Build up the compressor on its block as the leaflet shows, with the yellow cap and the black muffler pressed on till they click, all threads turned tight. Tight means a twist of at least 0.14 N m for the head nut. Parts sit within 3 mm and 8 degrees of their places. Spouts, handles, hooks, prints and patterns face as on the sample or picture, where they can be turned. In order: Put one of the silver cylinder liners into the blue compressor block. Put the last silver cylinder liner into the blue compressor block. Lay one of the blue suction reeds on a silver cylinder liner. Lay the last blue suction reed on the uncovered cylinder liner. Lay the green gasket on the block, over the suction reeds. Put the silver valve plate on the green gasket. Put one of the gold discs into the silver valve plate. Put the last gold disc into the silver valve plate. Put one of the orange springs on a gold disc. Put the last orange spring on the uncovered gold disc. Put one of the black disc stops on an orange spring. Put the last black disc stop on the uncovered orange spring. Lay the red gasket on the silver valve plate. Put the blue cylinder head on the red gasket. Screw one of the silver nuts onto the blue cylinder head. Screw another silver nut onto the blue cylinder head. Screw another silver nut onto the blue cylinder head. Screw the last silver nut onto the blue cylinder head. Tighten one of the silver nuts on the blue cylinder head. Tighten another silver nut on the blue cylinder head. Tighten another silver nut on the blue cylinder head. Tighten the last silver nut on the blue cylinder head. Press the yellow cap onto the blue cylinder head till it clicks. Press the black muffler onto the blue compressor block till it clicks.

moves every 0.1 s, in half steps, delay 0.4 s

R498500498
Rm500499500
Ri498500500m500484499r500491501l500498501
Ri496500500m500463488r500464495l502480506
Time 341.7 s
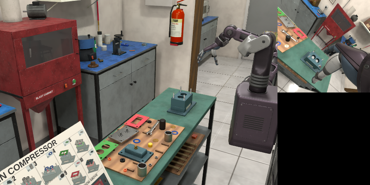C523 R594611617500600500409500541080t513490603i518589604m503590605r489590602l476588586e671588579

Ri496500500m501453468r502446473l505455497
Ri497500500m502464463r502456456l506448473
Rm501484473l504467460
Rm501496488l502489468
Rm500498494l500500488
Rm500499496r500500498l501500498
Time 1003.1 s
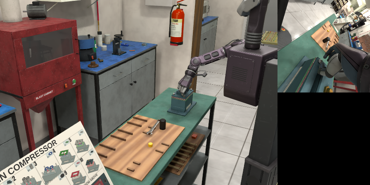C523 R566665626485598510450501413008t514524590i515555592m505536562r491533555l482532550e643597641

Rt501505500i501495500
hold
Ri501495500
Rt500498500i500499499
R500500498t501504497i501494496m500500499r500501499l500501499
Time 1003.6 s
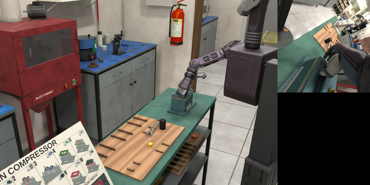C523 R566667626485598509451501413008t514524590i515554592m505536562r491533555l482532550e642598641

Rt501512493i502488492m500500498r500500498l501500498
R500500498502502500500t502516491i503484490m500500497r500500497
R500498498500514500500i503485491m500500497l501500498
R500498498500526500500t502517491i503483490m500500497r500500498l500500498
R500500498500532500500m500500497r500500498l500500498
R500500500500534500500t503517490r500500498l500500498
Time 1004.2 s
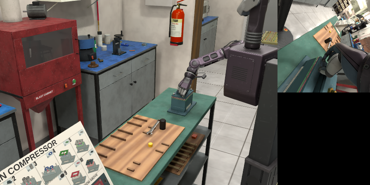C523 R566668626485598510451501413002t515528590i515550591m505536560r492534554l483533548e642598641

R500500500500534500500m500500497r500500498
R500500500500536500500
R500502502502536500500t504516490i502484490m500500498r500500498l500501498e500472502
R500502502500534500500
R500502502500526500500t505515491i502485491m500501499r500501498
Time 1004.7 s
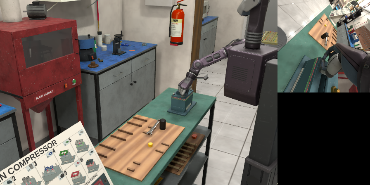C523 R566667626488598513431501428002t513528590i516549591m505536556r492533551l482533546e645595641

R500502502500518500500i502486491m500501499l500501499
R500502502500512500500
R498502502500512498500t507514492i502486492m500501499r500501499
R498500504500512498500i503487492e496494500
R498500500500500500500r500501499e502502500
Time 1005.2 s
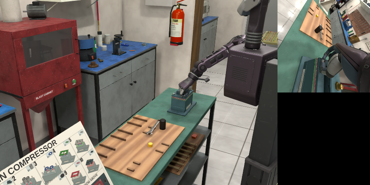C523 R567667626491598516415501447003t511528591i516549592m505537553r492534548l482534544e646590641

Rr500501500e502504500
hold
hold
hold
Rt504513493i502489494
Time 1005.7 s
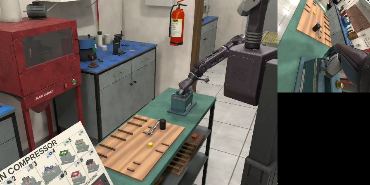C523 R566667627492598516414501450003t513527591i515549591m505538553r492535547l482535543e646590641

Rt502506497i501495497
Rt500499500i500501500
Rt500497500i500503500
Rt500495501i499505500
Rt500496500
Rt500499500m500499502r500500501l500500501
Rm500499505
Rt501501500i500501500m500498506r500499505l500499504
